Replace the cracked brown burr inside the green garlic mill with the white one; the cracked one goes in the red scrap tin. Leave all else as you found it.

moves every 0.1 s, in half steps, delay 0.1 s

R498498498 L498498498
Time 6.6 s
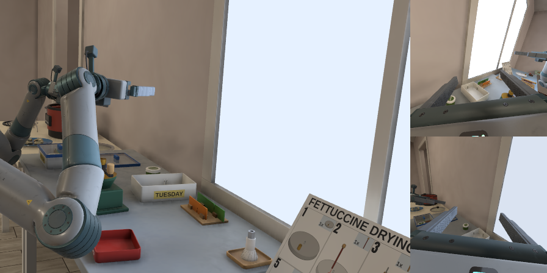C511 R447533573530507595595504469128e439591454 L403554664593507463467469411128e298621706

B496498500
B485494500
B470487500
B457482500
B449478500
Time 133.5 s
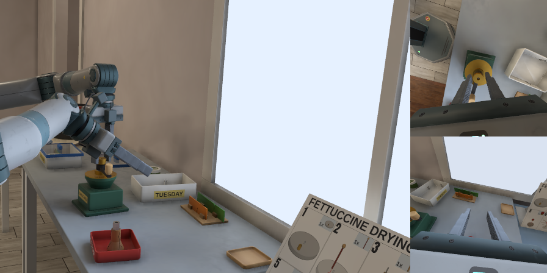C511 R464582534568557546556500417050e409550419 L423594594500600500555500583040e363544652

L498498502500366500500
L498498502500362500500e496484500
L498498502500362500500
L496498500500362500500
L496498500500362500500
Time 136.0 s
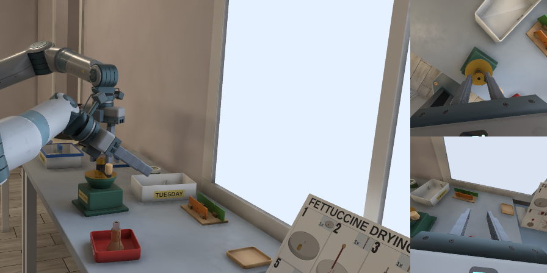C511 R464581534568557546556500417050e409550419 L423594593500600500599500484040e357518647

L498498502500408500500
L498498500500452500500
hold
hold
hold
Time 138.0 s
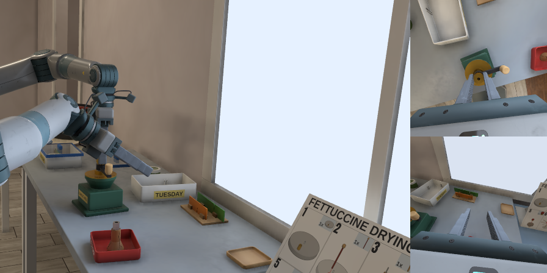C511 R464582534568557546556500417050e409550419 L423594593500600500523500403028e359525650

L494498502500638500500
L494498502500638500500
L494498504500638502500e508526502
L494498504500640502500
L494498504500640500500
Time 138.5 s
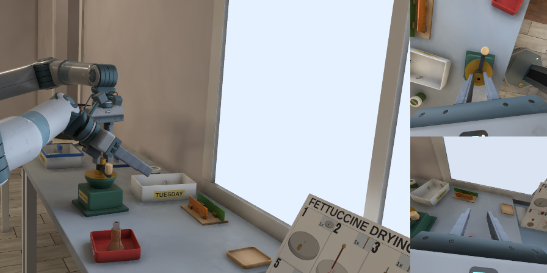C511 R464582534568557546556500417050e409550419 L423594593500600500428500430028e360532651

L494498504500640500500
L494498504500640500500
L494496506500640500500
L496496506500640500500e506520500
L496496506500638500500
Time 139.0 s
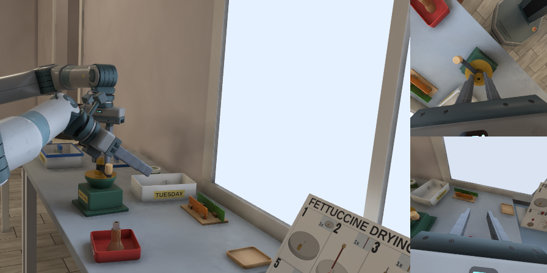C511 R464582534568557546556500417050e409550419 L423594593500600500404500527028e361537652

L496496506500638500500
L496496504500638500500
L498496504500640500500
L498496504500640500500e506514496
L498496504500640498500
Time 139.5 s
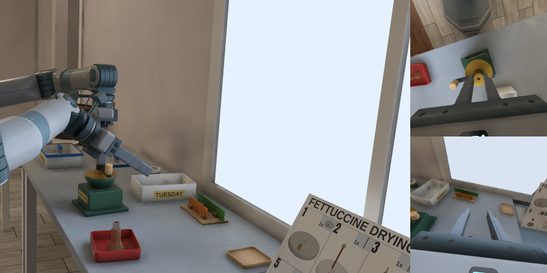C511 R464582534568557546556500417050e409550419 L423595593499600500475500597028e363541652

L498496504500638498500
L498496504500630498500
L498496502500592500500
L498496502500548500500
hold
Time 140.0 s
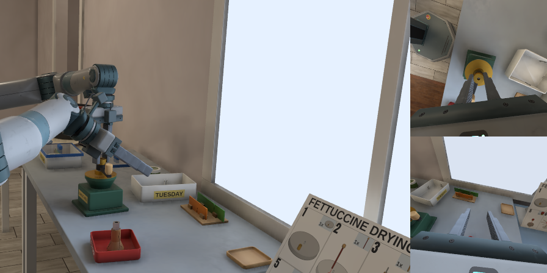C511 R464582534568557546556500417050e409550419 L423595593500600500560500580028e363544652

hold
hold
L496496502500498500511
L498496502500488500500
L496496502500450500500
L498498500500406500500
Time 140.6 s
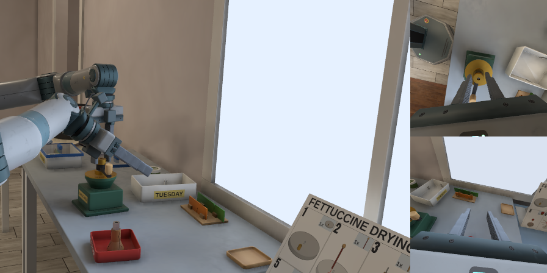C511 R464582534568557546556500417050e409550419 L423594594500600500562500578039e363544652

L498498500500376500500e496484500
L498498500500366500500
L496498502500362500500
L496500502500362500500
L496500502500362500500
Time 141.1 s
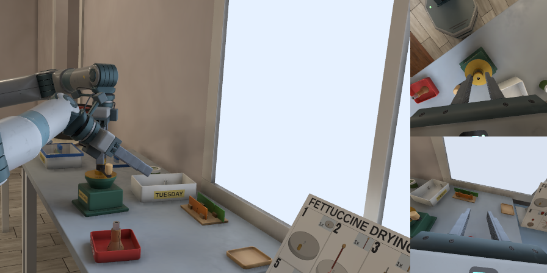C511 R464582534568557546556500417050e409550419 L423594593500600500493500600039e363541652

L498498502500362500500
L498498500500362500500e496482498
L498498500500362500500
L498498500500362500500
L498498502500362500500
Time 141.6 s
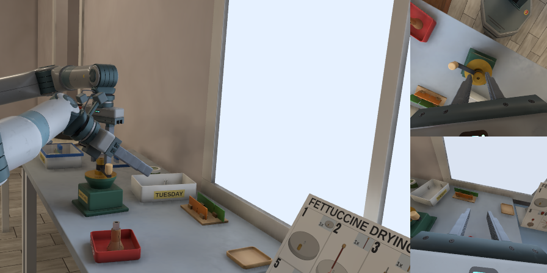C511 R464582534568557546556500417050e409551419 L423594593500600500410500544039e362537652

L498498502500362500500
L496498502500370500500e496478496
L496496500500408500500
L496498500500452500500
hold
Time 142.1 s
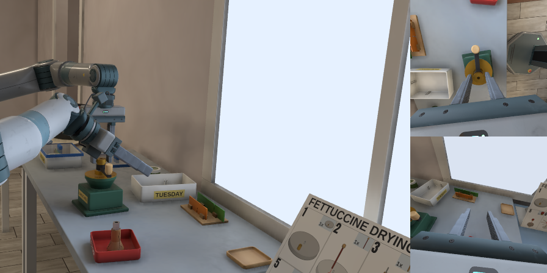C511 R464581534568557546556500417050e409550419 L423594594500600500418500442039e360533651

L498498502
hold
L498498502500500498461
L498498500500502498500
hold
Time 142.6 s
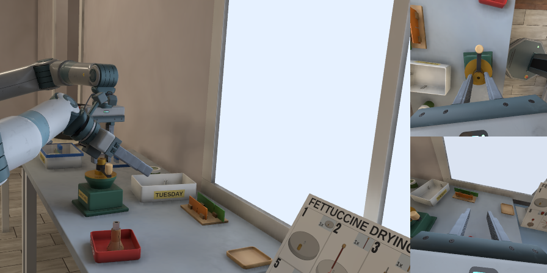C511 R464582534568557546556500417050e409550419 L423594594500600500423500437029e360532651

L498498500500504500500
L498498500500510500500
L498498500500548500500
L498498500500590500500
L496498500500622500500
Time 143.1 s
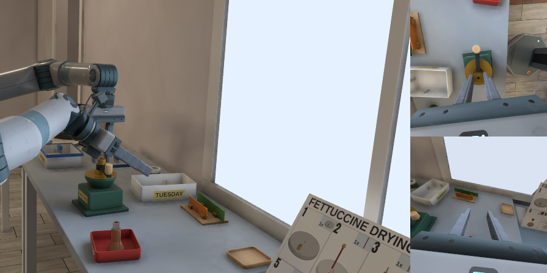C511 R464582534568557546556500417050e409550419 L423594594500600500413500450029e361533651

L496498500500634500500
L496498500498636500500e506522500
L496498500498634500500
L494498500498612500500
L494498500500588500500
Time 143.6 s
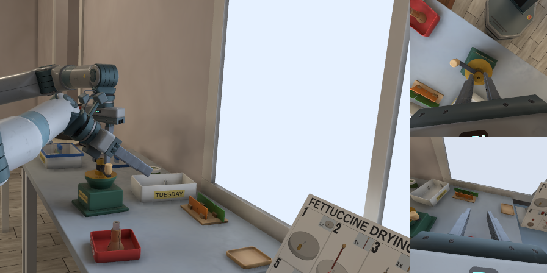C511 R464582534568557546556500417050e409551419 L423594594500600500410500544029e362537652

L494498500500570500500
L494498500498564500500
L494498500498564500500
L494498500498564500500
L494498502500564500500
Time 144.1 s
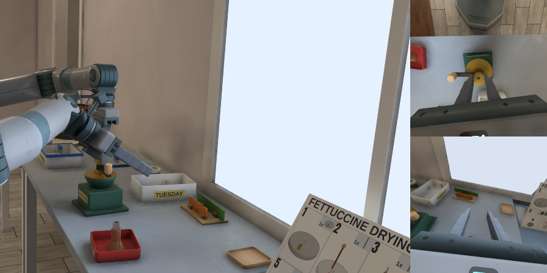C511 R464582534568557546556500417050e409551419 L423594593500600500441500581029e362540652

L496498504500562500500
L496498504500548500500
L496498504500536500500
L496498504500526500500
L496498504500524500500e502498498
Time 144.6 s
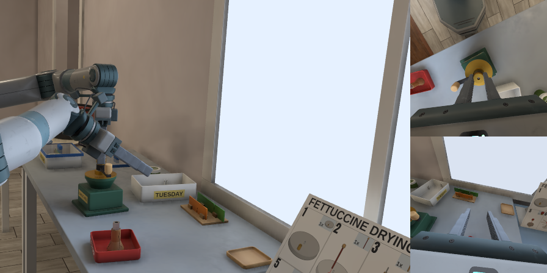C511 R464582534568557546556500417050e409551419 L423594593500600499478500598028e363542652

L496498502500496500500
hold
hold
hold
hold
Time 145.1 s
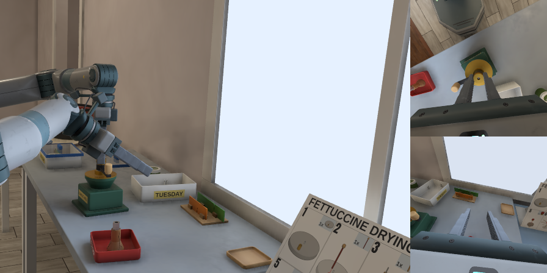C511 R464582534568557546556500417050e409550419 L423594593500600499479500598028e363541652

L498498502500518500500
L498498502500534500500
L498498502500536500500
L496498502500524500517
hold
hold
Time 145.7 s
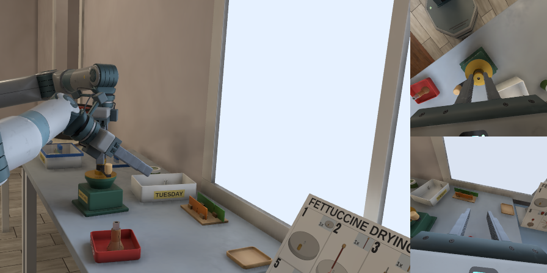C511 R464582534568557546556500417050e409550419 L423594593499600500494500600030e363542652

hold
hold
hold
hold
L498488500
L496472500
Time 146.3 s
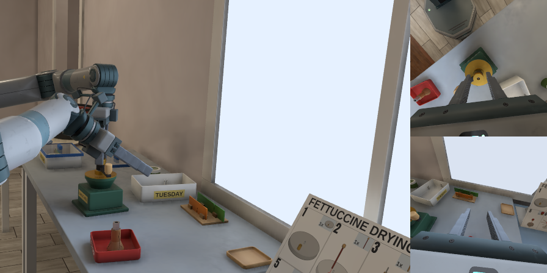C511 R464582534568557546556500417050e409550419 L423594593499600500496500600046e363542652

L490446502e490458496
L482428501500500496500e482442499
L476432501500500486500e469446515
L474450499501500474500e461466533
L476468501501500464500
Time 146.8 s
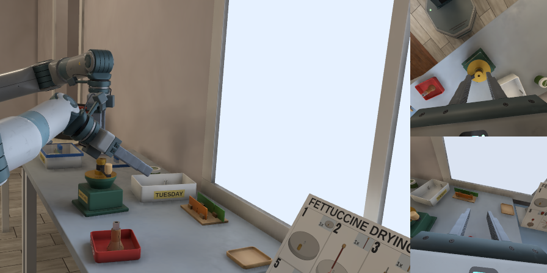C511 R464581534568557546556500417050e409551419 L420583593504600500496500600046e360534652

L478476503501498460500
L476478501501498458500
L474480499502500456500
L470480499502500456500e456510547
L468478499500500456500e459514543
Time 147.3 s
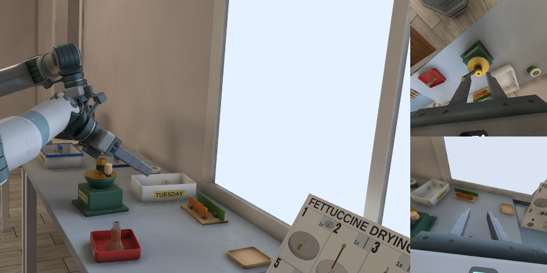C511 R464581534568557546556500417050e409551419 L415578593535594502496500600046e349530662

L466478501499500458500
L466478499501500458500
L466478499501500462500
L468480497501500466500
L476484499501500474500
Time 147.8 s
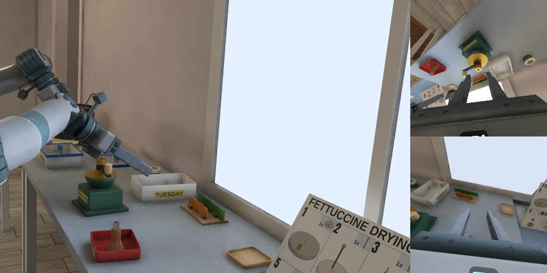C511 R464581534568557546556500417050e409551419 L409574593562578502496500600046e341532670

L484488499501500482500
L492494502500500490500
hold
hold
L498498500
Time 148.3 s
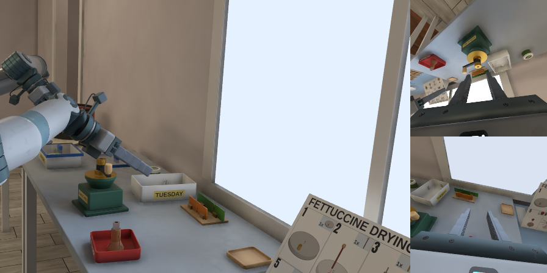C511 R464581534568557546556500417050e409551419 L406572593571571503496501600046e338532673

hold
hold
hold
hold
hold
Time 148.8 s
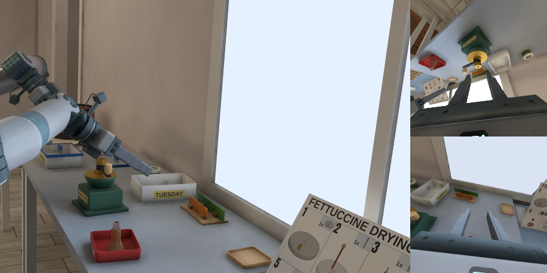C511 R464581534568557546556500417050e409551419 L406572593570571503496501600046e338532673

hold
hold
hold
hold
hold
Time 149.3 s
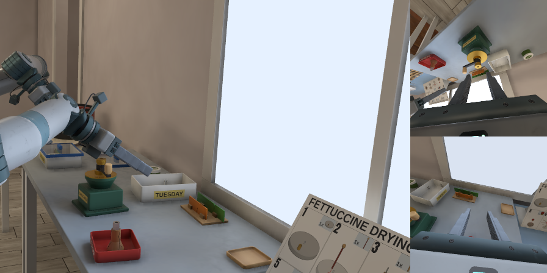C511 R464581534568557546556500417050e409551419 L406572593570571503496501600046e338532673

done
